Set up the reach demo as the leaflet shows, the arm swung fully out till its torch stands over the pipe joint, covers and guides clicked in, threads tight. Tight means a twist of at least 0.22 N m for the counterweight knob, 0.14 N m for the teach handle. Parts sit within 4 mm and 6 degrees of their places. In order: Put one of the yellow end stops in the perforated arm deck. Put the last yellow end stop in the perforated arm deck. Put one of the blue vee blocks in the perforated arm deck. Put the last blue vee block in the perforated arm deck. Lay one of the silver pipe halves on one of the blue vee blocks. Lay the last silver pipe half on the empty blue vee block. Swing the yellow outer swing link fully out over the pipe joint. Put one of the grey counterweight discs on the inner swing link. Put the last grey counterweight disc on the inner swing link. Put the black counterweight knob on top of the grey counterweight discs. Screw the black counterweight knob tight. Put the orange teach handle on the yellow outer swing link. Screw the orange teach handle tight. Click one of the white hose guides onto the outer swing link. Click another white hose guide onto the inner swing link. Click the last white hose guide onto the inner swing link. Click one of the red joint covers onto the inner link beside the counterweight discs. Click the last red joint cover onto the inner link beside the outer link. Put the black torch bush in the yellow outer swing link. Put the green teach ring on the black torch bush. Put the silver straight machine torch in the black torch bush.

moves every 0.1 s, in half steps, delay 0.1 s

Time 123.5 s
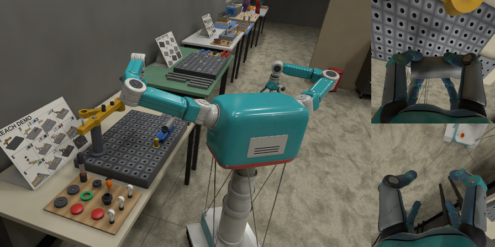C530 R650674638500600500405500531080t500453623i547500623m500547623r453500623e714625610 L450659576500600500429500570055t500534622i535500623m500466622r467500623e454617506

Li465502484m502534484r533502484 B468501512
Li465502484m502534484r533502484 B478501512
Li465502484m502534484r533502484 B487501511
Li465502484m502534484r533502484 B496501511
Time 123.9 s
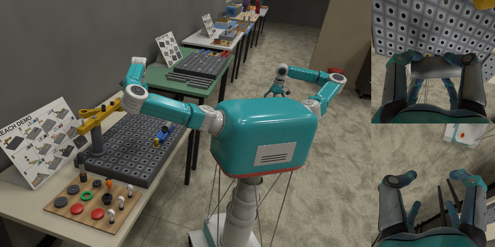C530 R652673627500600500404500529080t500453623i547500623m500547623r453500623e717625598 L452659561500600500428500569055t500534622i535500623m500466622r467500622e458617491

Li465502484m502534484r533502484 B503501514
Li465502484m503534484r533502484 B507502520
R497496500 Li465502484m503534484r533502484 B511502527
L500496497i465502484m503534484r533502484 B515503534
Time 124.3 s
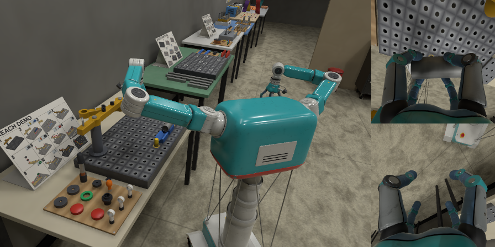C530 R645673631500600500403500524080t500453623i547500623m500547623r453500623e713625603 L450659554500600500424500565055t500534622i535500623m500466622r467500623e459617485

L498496499i465502484m503534484r533502484 B518504539
Li465502484m503534484r533502484 B520505544
Li465502484m503534484r533502484 B523507548
Li465502484m503534484r533502484 B525509550
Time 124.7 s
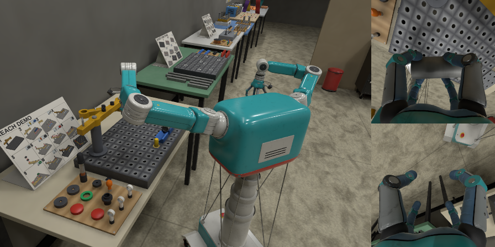C530 R623673644500600500400500507080t500453623i547500623m500547623r453500623e696625627 L443659536500600500414500552055t500534622i535500623m500466622r467500622e464617470

Li465502484m503534484r533502484 B527510553
R500498500 L501494498i465502484m503534484r533502484 B529512557
Li465502484m503534484r533502484 B530513559
Li465502484m503534485r533502485 B530515561
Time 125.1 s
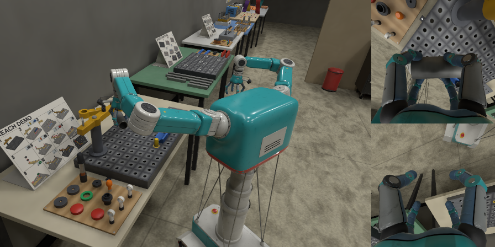C530 R590673658500600500401500486080t500453623i547500623m500547623r453500623e666625656 L438659514500600500405500532055t500534622i535500623m500466622r467500623e472617454

Li465502484m503534485r533502485 B530517562
Li465502484m503534485r533502485 B530520559
Li465502484m503534485r533502485 B528522556
Li465502484m503534485r533502484 B526523553
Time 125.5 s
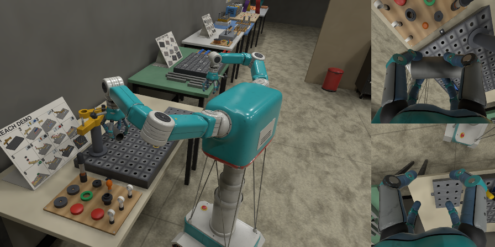C530 R552673665500600500407500463080t500453623i547500623m500547623r453500623e626625680 L438659489500600500400500509055t500534622i535500623m500466622r467500623e486617438

Li465502484m503534485r533502485 B525526548
Li465502484m503534485r533502485 B522528542
Li465502484m503534485r533502485 B519529536
Li465502484m503533485r533502485 B516531529
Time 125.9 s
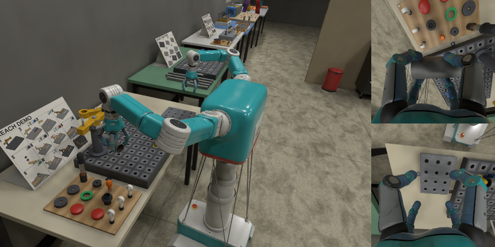C530 R518674664500600500416500445080t500453623i547500623m500547623r453500623e587625694 L442659468500600500401500489055t500534622i535500623m500466622r467500623e499617428

Li465502484m503533485r533502485 B513533519
L500496500i465502484m503533485r533502485 B509534510
Li465502484m503533485r533502485 B505535501
R506496499 L503494500i465502484m503533485r533502485 B501536492
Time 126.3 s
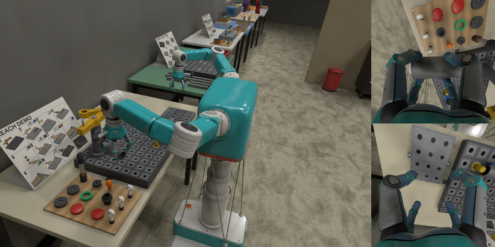C530 R500674661500600500423500436080t500453623i547500623m500547623r453500623e562625699 L445659458500600500403500478055t500534622i535500623m500466622r467500623e508617424

L504492501i465502484m503533485r533502485
L503494502500502500500i465502484m503533485r533503485
Li465502484m503533485r533503485
Li465502484m503533485r533503485
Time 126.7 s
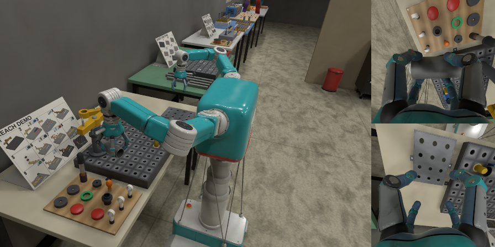C530 R504673663500600500421500439080t500453623i547500623m500547623r453500623e566625699 L442659462500600500402500482055t500534622i535500623m500466622r467500623e504617426

Li465503484m503533485r533503485
Li465503484m503533485r533503485
Li465503484m503533485r533503485
Li465503484m503533485r533503485
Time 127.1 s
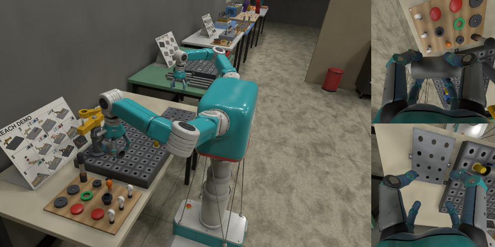C530 R502673662500600500422500438080t500453623i547500623m500547623r453500623e563625699 L444659460500600500402500480055t500534622i535500623m500466622r467500623e506617425

Li465503484m503533485r533503485
Li465503484m503533485r533503485
L500494507500502500500i465503484m503533485r533503485 B500500500
L497492522500506500500i465503484m503533485r533503485
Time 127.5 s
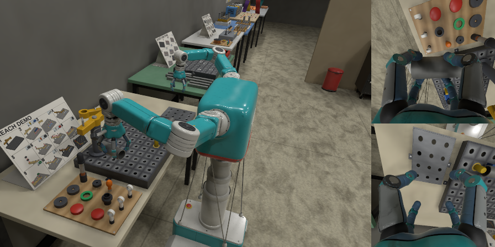C530 R502674662500600500422500438080t500453623i547500623m500547623r453500623e563625699 L444659460500600500402500481055t500534622i535500623m500466622r467500623e506617425

L492494543502512501500i465503484m503533485r533503485
L491500565502520501500i465503484m503533485r533503485
L493506579502526501500i465503484m503533485r533503485
L497512591500530500500i465503484m503533485r533503485
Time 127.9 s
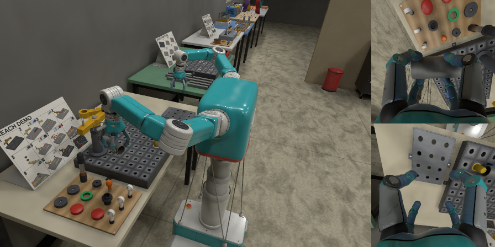C530 R502673662500600500422500438080t500453623i547500623m500547623r453500623e563625699 L442660471500600501400500492055t500534622i535500623m500466622r467500623e501617427

L501518599500530500500i465503484m503533485r533503485
L507520601502530501500i465503484m503533485r533503485
L513520600502532501500i465503484m503533485r533503485
L518520599502532501500i465503483m503533485r533503485e450502543
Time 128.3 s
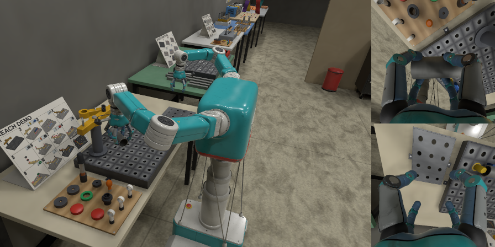C530 R502674662500600500422500438080t500453623i547500623m500547623r453500623e563625699 L442665492500600501401500515055t500534622i535500623m500466622r467500623e489619434

L521522598502530501500i465503484m503533485r533503485e449504547
L524522598503530500500i465503484m503533485r533503485e450508550
L528526596503530500500i465503484m503533485r533503485e452508554
L532526594502532501500i465503484m503533485r533503485e454508558
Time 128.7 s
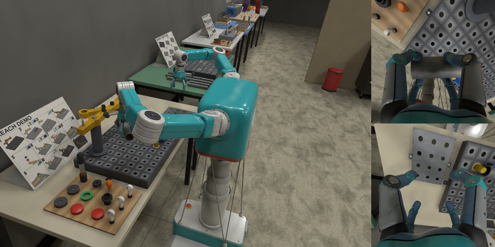C530 R502674662500600500422500438080t500453623i547500623m500547623r453500623e563625699 L447671513501600502407500537055t500534622i535500623m500466622r467500623e478620445

L538524593502532501500i465503484m503533485r533503485e455510564
L540524592503530502500i465503484m504533485r533503485e458512566
L541526590503530502500i465503484m504533485r533503485e462514568
L545526588502530501500i465503484m504533485r533503485e464516572
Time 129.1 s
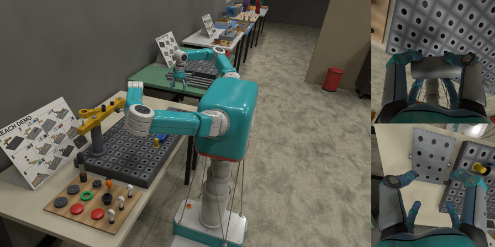C530 R502674662500600500422500438080t500453623i547500623m500547623r453500623e563625699 L454678533500600503418499557055t500534622i535500623m500466622r467500623e468622458

L549526586502530501500i465503484m504533485r533503485e467518577
L554528582503530500500i465503484m504533485r532503485e473516579
L557530579503532500500i465503484m504533486r532503485
L557528572502532501500i465503484m504533486r532503485
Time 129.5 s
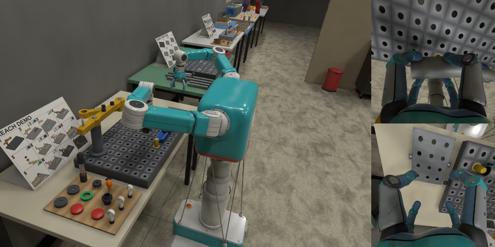C530 R502674662500600500422500438080t500453623i547500623m500547623r453500623e563625699 L465685552501600503433498574055t500534622i535500623m500466622r467500623e461626475

L554524562502530501500i465503484m504533486r532503485
L550520550502528501500i464503483m504533485r532503485
L542518537502524501500i464503483m504533485r532503485
L532516525502518501500i465503483m504533485r532503485
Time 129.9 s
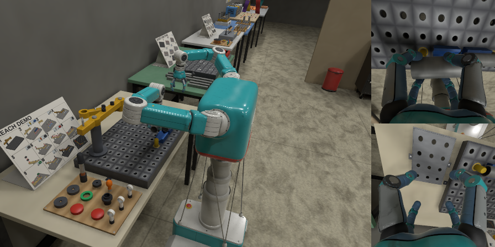C530 R502674662500600500422500438080t500453623i547500623m500547623r453500623e563625699 L476691564501600503451498587055t500534622i535500623m500466622r467500623e458630491

L522510513503510500500i465503484m504533485r532503485
L511502505i465503484m504533485r532503485
Li465503484m504533486r532503485
Li465503483m504533485r532503485
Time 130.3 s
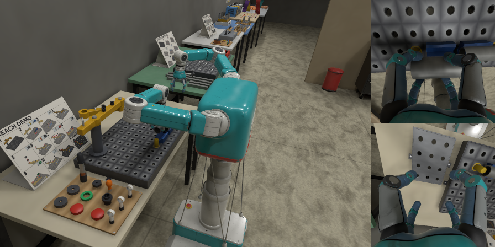C530 R502674662500600500422500438080t500453623i547500623m500547623r453500623e563625699 L479694567501600504457497590055t500534622i535500623m500466622r467500623e458632496

L501494498i465503483m504533485r532503485
Li465503483m504533485r532503485
Li465503484m504533485r532503485
Li465503484m504533485r532503485
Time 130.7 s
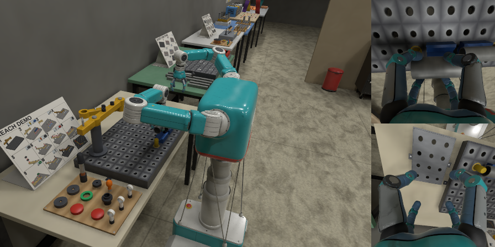C530 R502674662500600500422500438080t500453623i547500623m500547623r453500623e563625699 L479694567502600505457497590055t500534622i535500622m500466622r467500623e458632495

L501494498i465503484m504533485r532503485
Li465503484m504533485r532503485
Li465503484m504533485r532503485
Li465503484m504533485r532503485
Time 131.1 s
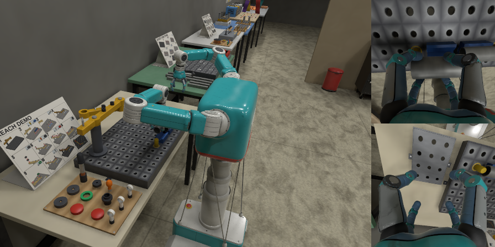C530 R502674662500600500422500438080t500453623i547500623m500547623r453500623e563625699 L479694567502600505457497590055t500534622i535500622m500466622r467500623e458632495

L503496500i465503484m504533485r532503485
L504506501498500499500i465503484m504533485r532503485
L507518500497500498500i465503484m504533485r532503485
L504524501i465503484m504533485r532503485
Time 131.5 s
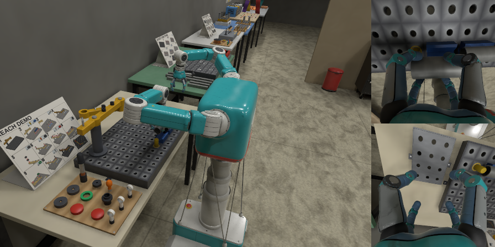C530 R502674662500600500422500438080t500453623i547500623m500547623r453500623e563625699 L480696567502600504457498590055t500534622i535500622m500466622r467500623e458633496

L503526500498498499500i465503484m504533485r532503485
L503522500i465503484m504533485r532503485
L503516500i465503484m504533485r532503485
L503506500i465503484m504533486r532503485
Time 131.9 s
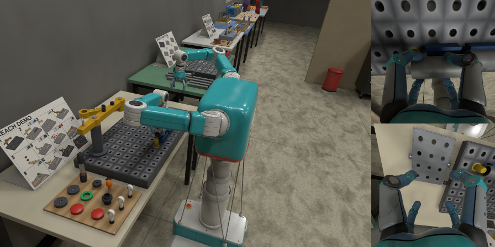C530 R502674662500600500422500438080t500453623i547500623m500547623r453500623e563625699 L480702567503600502456499590055t500534622i535500622m500466622r467500623e457636497

Li465503484m504533486r532503485
Li465503484m504533486r532503486
Li465503484m504533486r532503486
Li465503484m504533486r532503486
L501504498i465503484m504533486r532503486
L501516498i465503484m504533486r532503486
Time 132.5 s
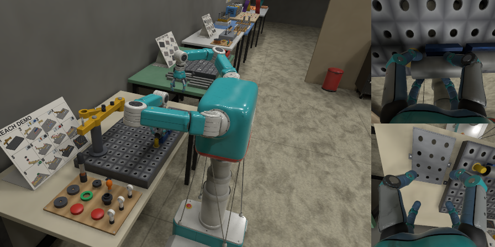C530 R502674662500600500422500438080t500453623i547500623m500547623r453500623e563625699 L480703567503600502456499590055t500534622i535500622m500466623r466500623e457637497

L503520500i465503484m504533486r532503486
L502514501i465503484m504533486r532503486
L500506500i464503483m504533485r532503485
Li464503483m504533485r532503485
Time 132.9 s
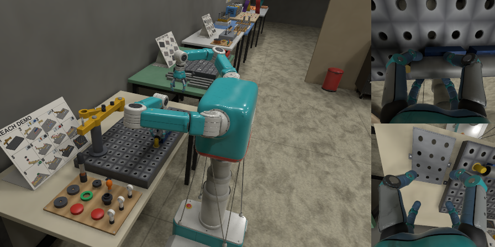C530 R502674662500600500422500438080t500453623i547500623m500547623r453500623e563625699 L480707567503600503456499590055t500534622i535500622m500466623r467500622e457640498

Li465503483m504533485r532503485
Li466503484m504533485r532503485
L503500500t500480493i472502489m502527490r526502490
L503498500t500492498i488501497m501511497r511501497
L501494498t500501500i501500500m500499500r499500500
Lt500502500i502500500m500498500r498500500
Lt500503500i502500500m500498500r498500500
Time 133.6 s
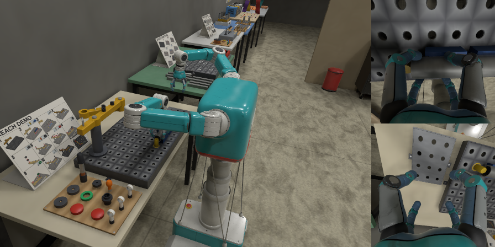C530 R502674662500600500422500438080t500453623i547500623m500547623r453500623e563625699 L480707567503600502456499590059t500536623i537500623m500464623r465500623e457640498

Lt500503500i503500500m500497500r497500500
Lt500510500i510500500m500490500r489500500
Lt500510500i511500500m500488500r489500500
Lt500507500i507500500m500492500r492500500
Lt500502500i502500500m500497500r497500500
